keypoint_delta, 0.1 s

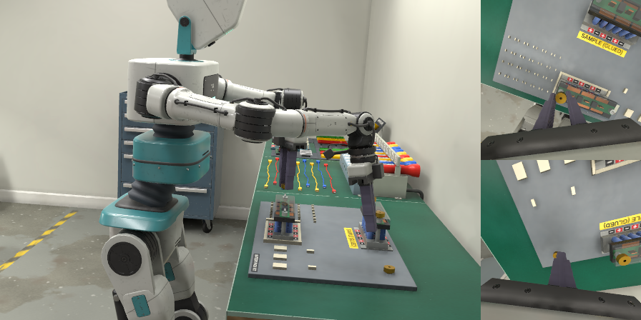R 353 437 1454, 19 98 -10, 46 0 89, 0. L 162 416 1783, 0 100 0, 43 0 -90, 26. Base. Camera 554, 1 19 98, 100 -5 0

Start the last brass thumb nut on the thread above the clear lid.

R505499497499499499499499499 L500500500488499524511499476
